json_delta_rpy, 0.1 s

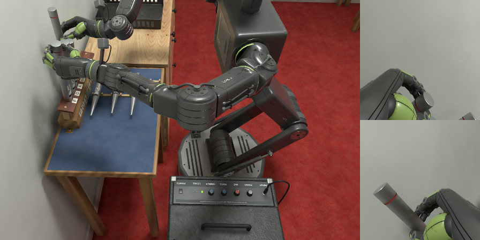R 674 -38 1101, 90 36 -27, 37 -93 0, 20, tips 15 27 124, 24 61 125, 6 62 125, -10 43 56, -22 42 51. L 650 103 1152, 48 -87 -4, -87 -48 -10, 24, tips 15 -27 123, 24 -66 125, 7 -66 125, -10 -41 57, -22 -41 53. Base. Camera 356 858 1717, -8 -61 -79, -99 11 1

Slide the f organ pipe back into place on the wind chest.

{"right": {"position": {"x": -0.3, "y": -0.4, "z": -0.1}, "grip": 0.05}, "left": {"position": {"x": 5.7, "y": -0.8, "z": 0.9}, "rotation": {"roll": 0.4, "pitch": 1.1, "yaw": -0.1}, "grip": 0.10}}
